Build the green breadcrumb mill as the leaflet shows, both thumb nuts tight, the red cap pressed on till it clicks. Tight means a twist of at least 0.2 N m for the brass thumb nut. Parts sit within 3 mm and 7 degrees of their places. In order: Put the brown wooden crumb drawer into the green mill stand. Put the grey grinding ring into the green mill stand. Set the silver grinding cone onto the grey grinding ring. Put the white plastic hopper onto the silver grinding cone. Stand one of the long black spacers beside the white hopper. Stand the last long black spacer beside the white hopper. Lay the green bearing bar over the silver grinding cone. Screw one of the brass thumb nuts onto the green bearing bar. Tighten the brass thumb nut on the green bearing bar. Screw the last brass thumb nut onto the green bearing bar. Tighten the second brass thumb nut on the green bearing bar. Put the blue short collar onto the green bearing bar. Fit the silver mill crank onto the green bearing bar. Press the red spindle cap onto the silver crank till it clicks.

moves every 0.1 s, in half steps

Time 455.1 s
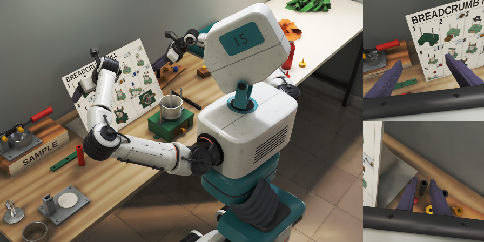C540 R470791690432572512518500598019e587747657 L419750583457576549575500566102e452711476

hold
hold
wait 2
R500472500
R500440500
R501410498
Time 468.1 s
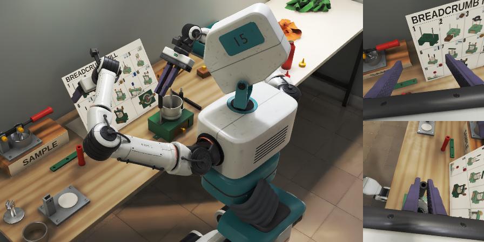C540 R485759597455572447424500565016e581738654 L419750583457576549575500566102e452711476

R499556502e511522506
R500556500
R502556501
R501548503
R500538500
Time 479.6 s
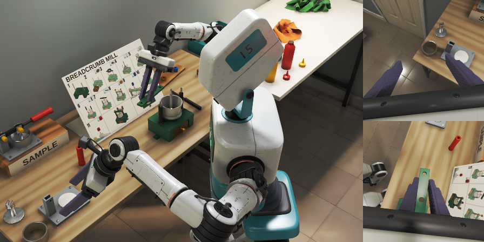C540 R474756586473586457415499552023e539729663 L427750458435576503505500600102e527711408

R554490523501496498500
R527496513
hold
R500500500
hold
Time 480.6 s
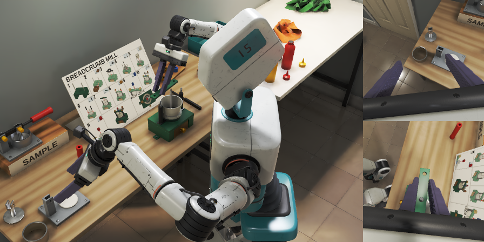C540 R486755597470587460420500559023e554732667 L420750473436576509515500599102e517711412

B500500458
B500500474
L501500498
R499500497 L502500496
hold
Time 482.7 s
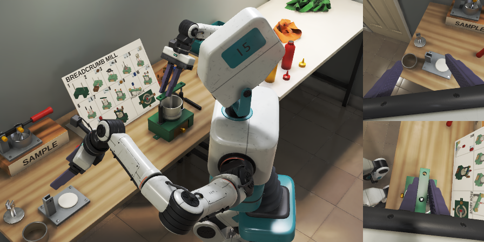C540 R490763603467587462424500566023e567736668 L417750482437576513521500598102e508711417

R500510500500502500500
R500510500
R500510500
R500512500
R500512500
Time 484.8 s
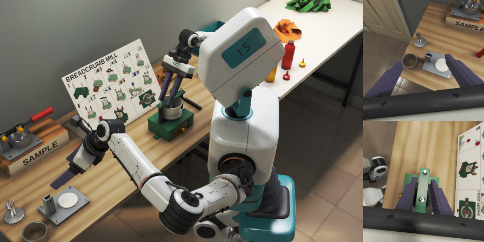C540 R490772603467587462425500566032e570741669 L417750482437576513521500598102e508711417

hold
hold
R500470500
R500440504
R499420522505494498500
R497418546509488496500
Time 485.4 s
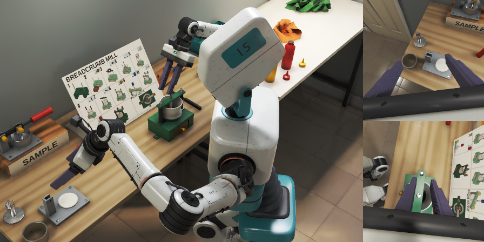C540 R490759607469588464423499564032e567736668 L417750482437576513521500598102e508711417

R495448579512482495500e487472495
R494486606517478494503
R494508618520474493500
R493518620520474493504
R492522621520474493500
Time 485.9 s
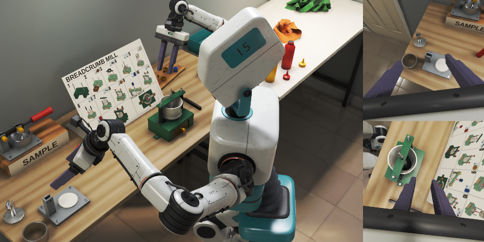C540 R488756636481594471410496544036e564733668 L417750482437576513521500598102e508711417

R492524621523474492500
R492524621523474492500e482484495
R492522621522474494500
R492520623522474494500
R493524624523476492504
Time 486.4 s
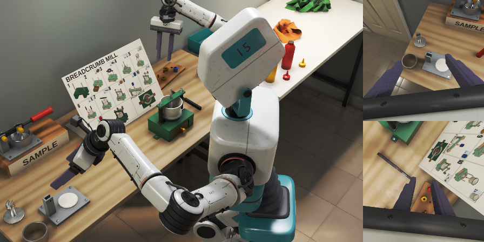C540 R486762669493599486402496520036e557729666 L417749482437576513521500598102e508711417

R492528621523476492500
R494538615522476494500
R494564595519480494500e483504498
R494592570514486496500e498518504
R497606539508492498500
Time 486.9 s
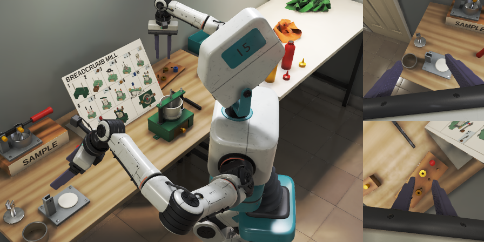C540 R485779694500600499400500502040e551729665 L417750482437576513521500598102e508711417

R500608516
R501588503
R500560500
R500530500
hold
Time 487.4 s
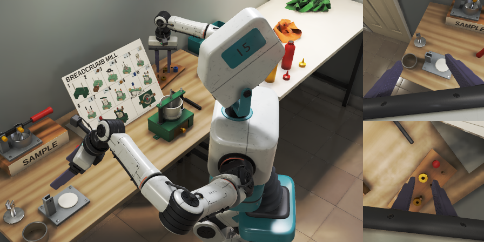C540 R485796695500600500400500501040e554736667 L417750482437576513521500598102e508711417

hold
hold
R502518501
R503536499
R503542499
R501538498
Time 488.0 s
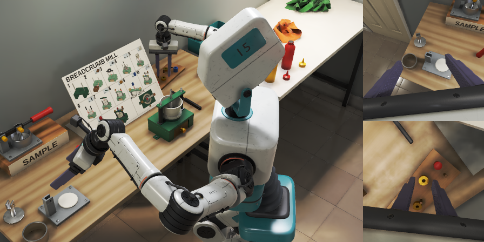C540 R485802695500600500400500501040e555738668 L417750482437576513521500598102e507711417

R501530498
R500522500
R500512500
hold
hold
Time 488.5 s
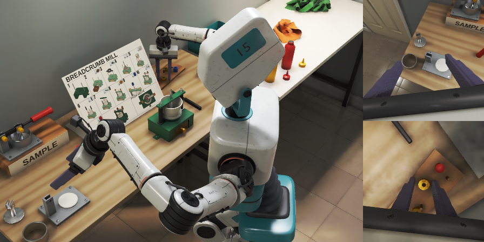C540 R485807694500600500400500501040e555740668 L417750482437576513521500598102e507711417

R500500500502500501472
hold
hold
hold
hold
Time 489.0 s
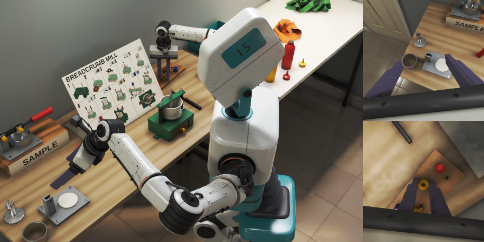C540 R485807694500600501400500501025e556740668 L417750482437576513521500598102e508711417

hold
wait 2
R500468500
R500432500
R500402500e489466494
R500386496498498499500
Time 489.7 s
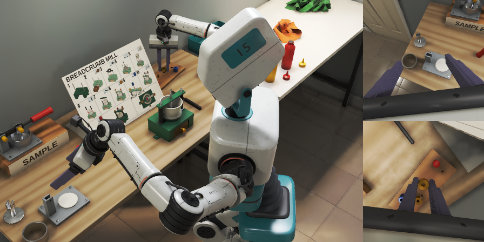C540 R485791694499600500400499501025e555736667 L417750482437576513521500598102e508711417

R506382481500490500500
R513394459501480498500
R522422427501466498500
R528452399498452499500
R535474387498444499500
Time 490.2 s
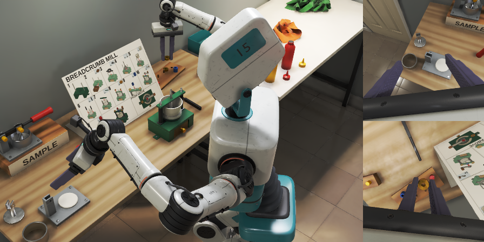C540 R490768676499600501405499470025e558731667 L417750482437576513521500598102e508711417

R535486382498442499500
R535490378498442499500e520500502
R537488379497442496500e514488499
R537488379497440496500e504486497
R535490378496440498500e493486496
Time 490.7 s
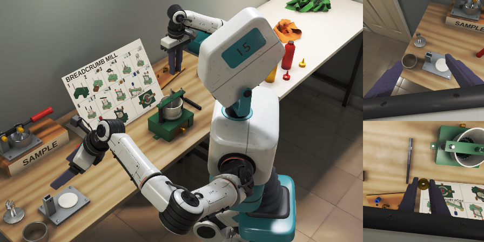C540 R500765643499600502435501424025e564731667 L417750482437576513521500598102e507711417

R534490380496444498500e489478494
R533492390496448498500
R523506421496462498500
R512520457496480498500
R505518482496492498500
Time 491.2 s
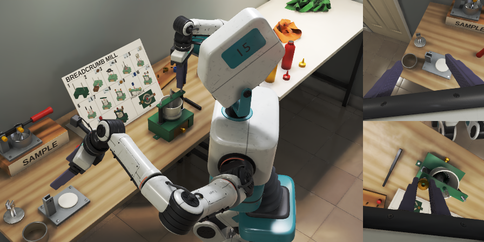C540 R506765623499600501465500406025e561727666 L417750482437576513521500598102e508711417

hold
hold
hold
R499502497
R500504496500498500500
R500506496
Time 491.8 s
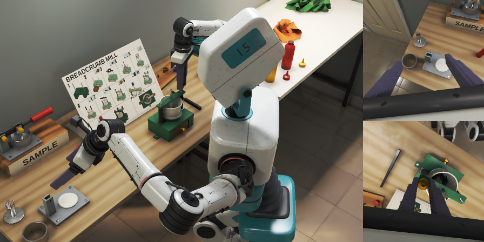C540 R506766622499600500466500406025e561727666 L417750482437576513521500598102e507711417

R498508499
R500510500
R502514501
R500500500500500500500
hold
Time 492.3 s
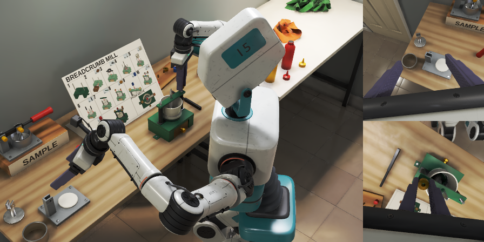C540 R506767622499600500466500406025e560728666 L417750482437576513521500598102e508711417

hold
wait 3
R502500501
R502502501
R500504500
R500506500
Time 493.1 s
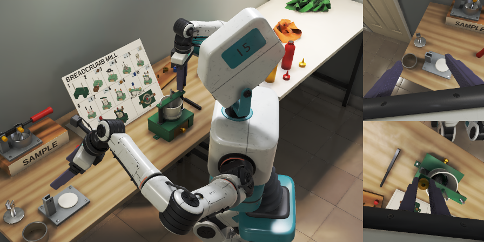C540 R506767622499600500466500406025e561728666 L417749482437576513521500598102e507711417

hold
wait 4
R501506503
R502506501
R501506498
hold
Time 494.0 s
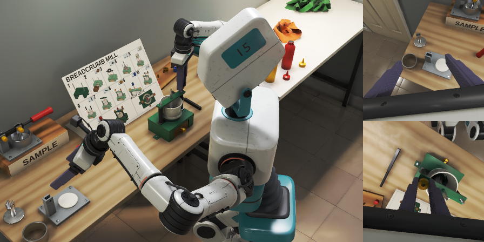C540 R506767622498600501466500406025e561728666 L417750482437576513521500598102e507711417

hold
R499506497
R496506498
R498506499
R497506501
hold
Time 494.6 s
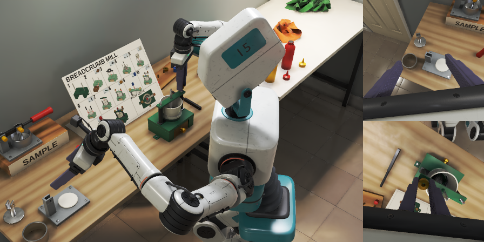C540 R506767622499600500466500406025e560728666 L417750482437576513521500598102e508711417

R498506504
R500506504
hold
R502506505
R502504501
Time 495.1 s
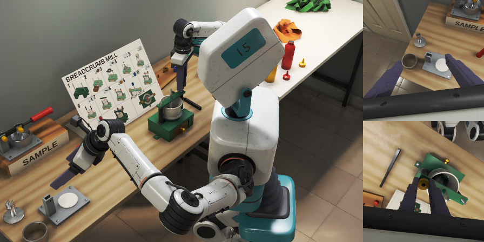C540 R506768622499600500466499406025e561729666 L417750482437576513521500598102e508711417

R501502498
R500504500
R500506500
R500508500
R500510500
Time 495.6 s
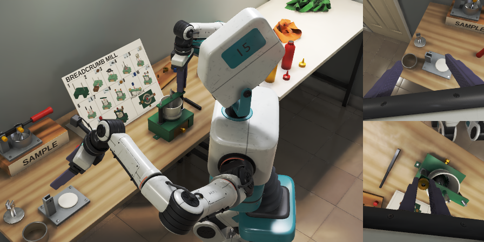C540 R506769622499600500466500406025e561729667 L417750482437576513521500598102e508711417

R500512500
R500512500
R500514500
R500516500
hold
R500514500498500499500
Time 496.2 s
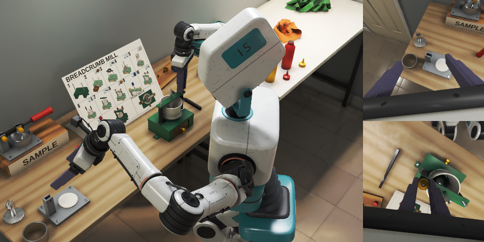C540 R506770622498600501466500406025e561730667 L417750482437576514521500598102e507711417

R500512500
hold
hold
R499500502500500500500
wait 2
L500500500
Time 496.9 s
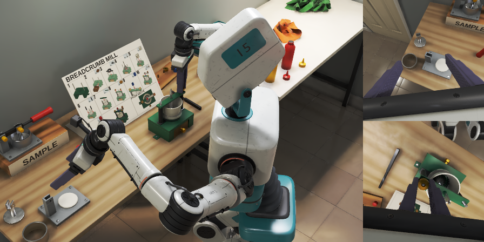C540 R506770622498600500466499406025e561730667 L417750482437576513521500598102e508711417

hold
R499500502500512500506
R499500502500554500500
R499500502498594499500
R499500502497610501500
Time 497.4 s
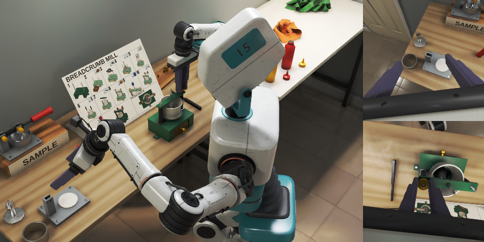C540 R506770622499600500426499433025e561730667 L417750482437576513521500598102e508711417

R499500502497614501500e507494499
R499500502497614501500
R499500502497614501500
R499500502498614499500
R499500502500616500500e504490497
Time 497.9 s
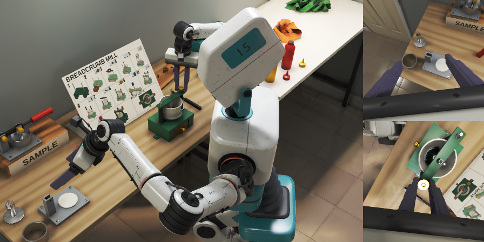C540 R506770622499600500406499534025e562729667 L417750482437576513521500598102e508711417

R499500502500616500500
R499500502497614501500
R502500501497614501500
R502500501499614502500e504494497
R500500500498612499500
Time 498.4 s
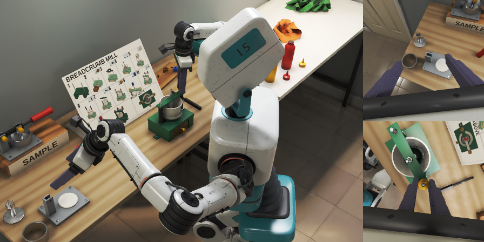C540 R506770622498600500488500599025e563728666 L417750482437576513521500598102e508711417

R500500500498612499500
R500500500498614499500e505492498
R500500500497614501500
R500500500497612501500
R500500500497612501500
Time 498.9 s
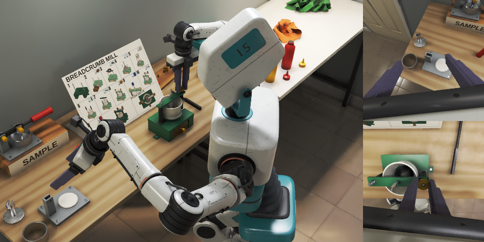C540 R506770622498600500582502557025e564727666 L417750482437576513521500598102e508711417

R500500500497614501500
R500500500497614501500
R500500500497612501500
R500502500498602499510
R500502500498562499500
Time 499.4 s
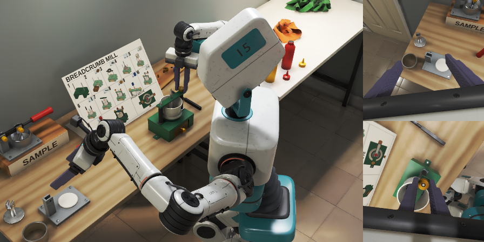C540 R506770622498600500592502461025e564726666 L417750482437576513521500598102e508711417

hold
hold
R500500500500488500500
R500500500502446501500
R499500502502404501500
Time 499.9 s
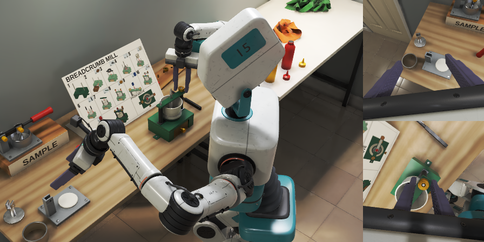C540 R506771622498600500599502486035e564727666 L417750482437576513521500598102e508711417

R500500500503386499500
R500500500503382499500
R500500500502382501500
R500500500502384501500e500502500
R500500500503384499500
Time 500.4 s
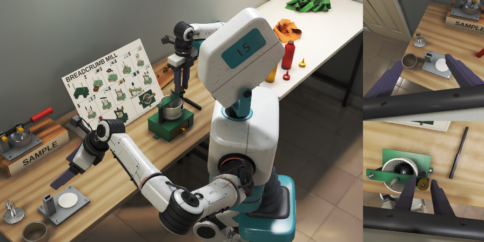C540 R506771622498600500556501583035e563729667 L417750482437576513521500598102e508711417

R500498500503384499500
R500500500502384501500
R500500500502384501500e502502501
R500500500503384499500
R500500500503384499500
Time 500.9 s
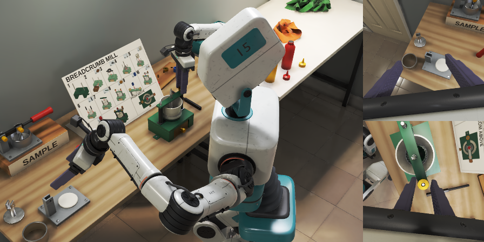C540 R506771622498600500450499586035e562730667 L417750482437576513521500598102e508711417

R500500500503384499500
R500500500500384500500e500502500
R500500500500384500500
R500500500502384501500
R500500500503384499500
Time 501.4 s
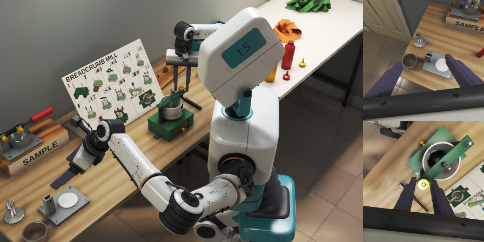C540 R506771622498600500400498493035e561731667 L417750482437576513521500598102e508711417

R500500500503384499500e498498499
R500500500503382499500
R500500500502382501500
R500500500502384501500
R500500500503384499500
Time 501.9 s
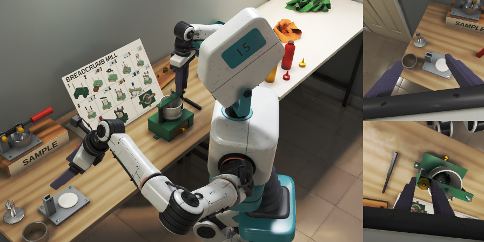C540 R506770622498600500464499407035e560732667 L417750482437576513521500598102e508711417

R500500500503384499500e498498499
R500500500502396501487
R500500500502438501500
hold
hold
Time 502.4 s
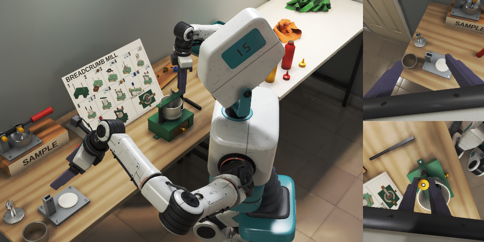C540 R506771622498600500524500403026e560733667 L417750482437576513521500598102e508711417

R499500502500512500500
R499500502500554500500
R499500502497598501494
R499500502497616501500e507494499
R499500502498618499500
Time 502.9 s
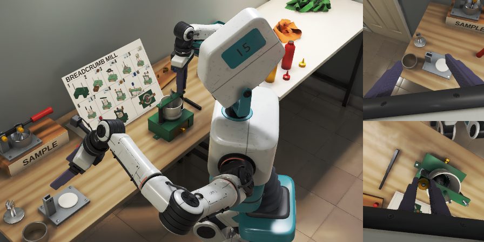C540 R506771622498600500453499412026e560732667 L417750482437576513521500598102e508711417

R499500502498618499500
R499500502497618501500
R499500502499618502500
R499500502499618502500e505492498
R500500500497618501500
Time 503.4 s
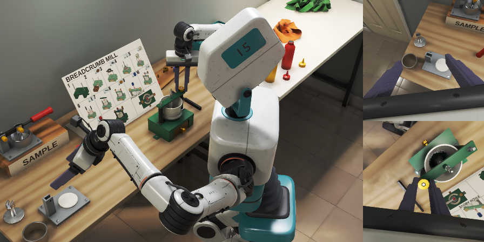C540 R506771622498600500400498504025e561731667 L417750482437576513521500598102e508711417

R500500500497616501500
R498500499497616501500
R498500499497616501500e501496498
R498500499497616501500
R497500501497618501500e505492498
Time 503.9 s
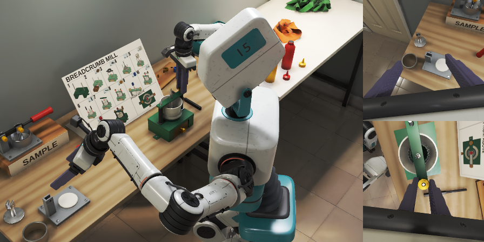C540 R506771622498600500460499592025e561730667 L417750482437576513521500598102e508711417

R497500501497618501500
R497500501497616501500
R497500501497616501500
R497500501499618502500e505494498
R497500501499616502500
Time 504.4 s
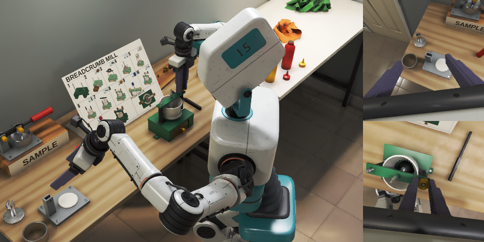C540 R506771622498600500566501576025e562729667 L417750482437576513521500598102e508711417

R499500502497616501500
R499500502497618501500
R499500502497618501500e505492498
R499500502498616499500
R499500502498604499500
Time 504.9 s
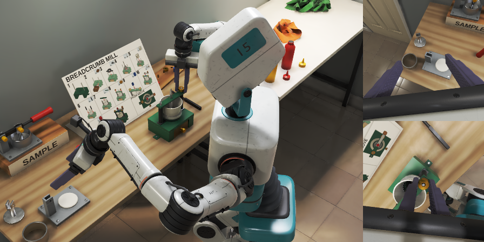C540 R506771622498600500597502475025e563728666 L417750482437576513521500598102e508711417

R499500502500562500500
R499500502500520500500
hold
hold
R499500502500500500510
hold
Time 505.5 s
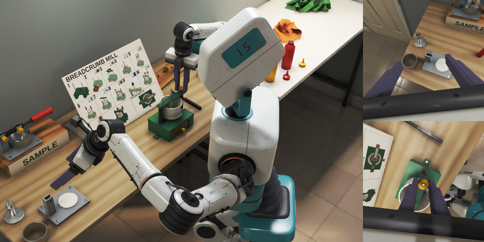C540 R506771622498600500591501458025e563727666 L417750482437576513521500598102e508711417

hold
hold
R502500501500488500500
R502500501502444501500
R500500500502402501500e500502500
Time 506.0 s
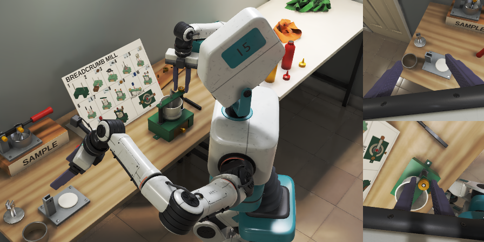C540 R506771622498600500599502486035e563728667 L417750482437576513521500598102e508711417

R500500500503386499500
R500500500503384499500
R500500500502384501500
R500500500502384501500e502502501
R500500500502384501500
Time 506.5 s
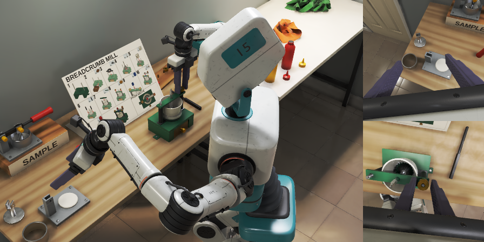C540 R506771622498600500556501583035e562729667 L417750482437576513521500598102e508711417

R500498500502384501500
R500500500503384499500
R500500500503384499500e498498499
R500500500502384501500
R500500500502382501500
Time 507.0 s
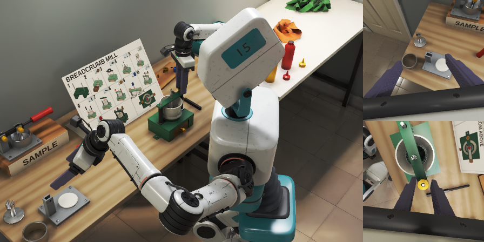C540 R506771622498600500450499587035e562730667 L417750482437576513521500598102e508711417

R500502500503382499500
R500500500503384499500
R500500500503384499500e500498500
R500500500502384501500
R500500500502384501500
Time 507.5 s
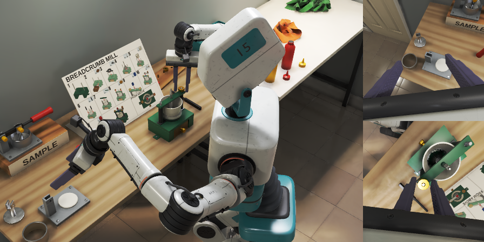C540 R506771622498600500400498492035e561731667 L417750482437576513521500598102e508711417

R500500500503384499500
R500500500503384499500
R500500500503384499500e500498500
R500500500503384499500
R500500500503384499500
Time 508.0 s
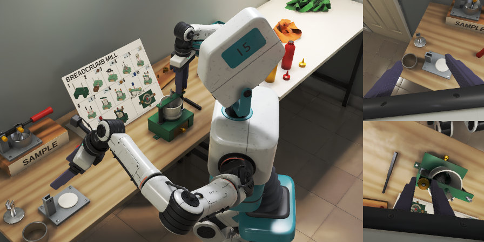C540 R506771622498600500464499407035e561732667 L417750482437576513521500598102e508711417

R500500500503384499500
R500500500502394501487
R500500500500438500500
hold
R500500500500498500500
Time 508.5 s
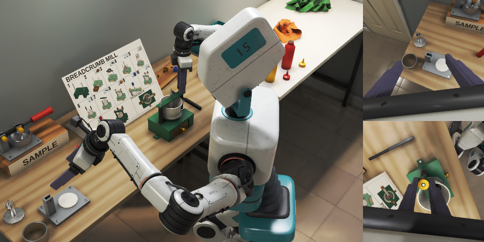C540 R506771622498600499524500403026e560733667 L417750482437576513521500598102e508711417

R499500502502512501500e504490497
R499500502500554500500
R499500502498598499494
R499500502498614499500
R499500502500616500500
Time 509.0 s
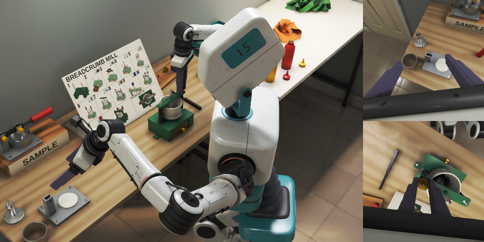C540 R506771622499600500453499412025e560732667 L417750482437576513521500598102e508711417

R499500502499618502500e504492497
R500500500497618501500
R500500500497616501500
R500500500497616501500
R500500500497616501500
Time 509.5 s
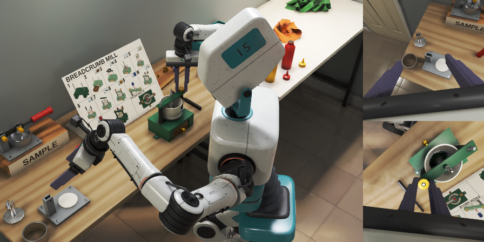C540 R506771622498600500400498504025e561731667 L417750482437576513521500598102e508711417

R498500499497616501500e505492498
R498500499497616501500
R498500499497618501500
R498500499497618501500
R497500501499616502500e505492498
